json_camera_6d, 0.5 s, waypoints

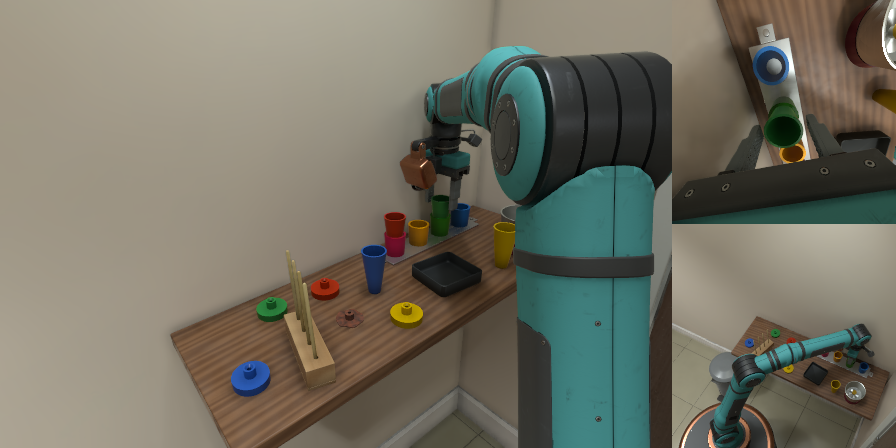R 250 -56 949, 6 90 42, 59 31 -74, 60. Base. Camera 458, -6 -90 -42
{"arm": {"position": [0.250, -0.056, 0.949], "rotation": [0.803, -0.293, 0.519, 0.594, 0.312, -0.742], "gripper": 0.060}, "base": [0.000, 0.000, 0.000]}

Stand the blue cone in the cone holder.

{"arm": {"position": [0.223, -0.082, 0.904], "rotation": [0.803, -0.292, 0.520, 0.594, 0.310, -0.742], "gripper": 0.064}, "base": [0.000, 0.000, 0.000]}
